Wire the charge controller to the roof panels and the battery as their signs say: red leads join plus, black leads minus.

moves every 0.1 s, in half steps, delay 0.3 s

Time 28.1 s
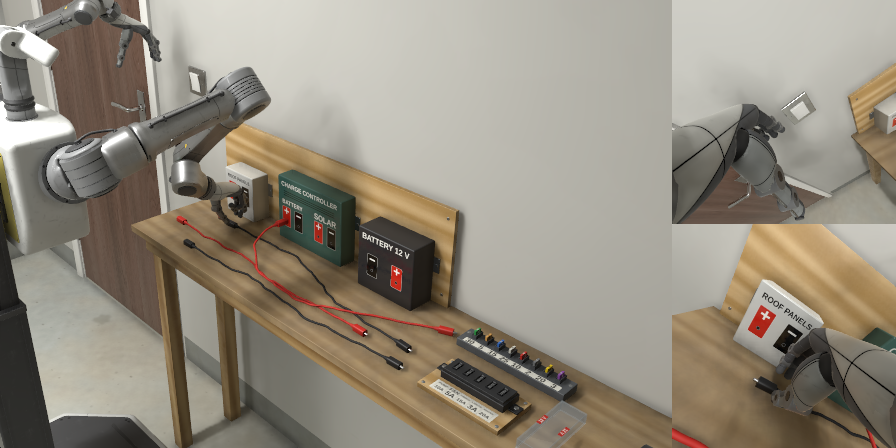C528 R428740727513597519571478567026t515530634i525572636m507572635r489544571e446631666 L355646797500600500427500431104t509510633i525388635m506387635r489387631e258638784

R506494498493502509500
R503496497496500506500
hold
R501498497
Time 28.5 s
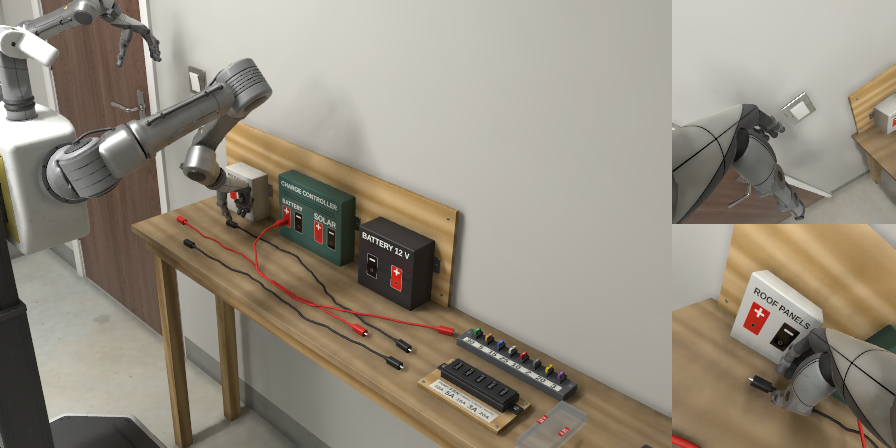C528 R430738727501600508574494567026t515530634i525572636m507572635r489544571e447625661 L355646797500600500427500431104t509510633i525388635m506387635r489387631e258638784

R501498497
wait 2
R497510503500496500500
R490520508498494501500e492514520
R489528510500494500500
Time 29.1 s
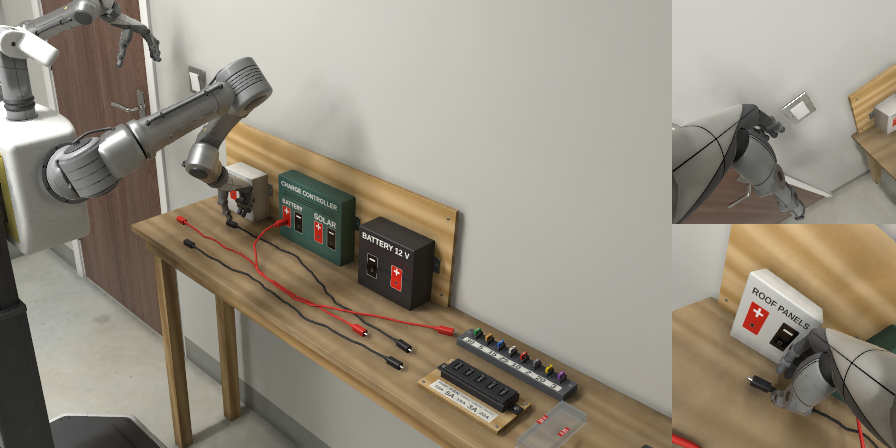C528 R430738727499600507574496568026t515530634i525572636m507572635r489544571e448624660 L355646797500600500427500431104t509510633i525388635m506387635r489387631e257638784

R489528510500496500500
R489524506500498500500
R491518503t500502500i500497500m500498500
R496510499t501506500i500494500m500495500
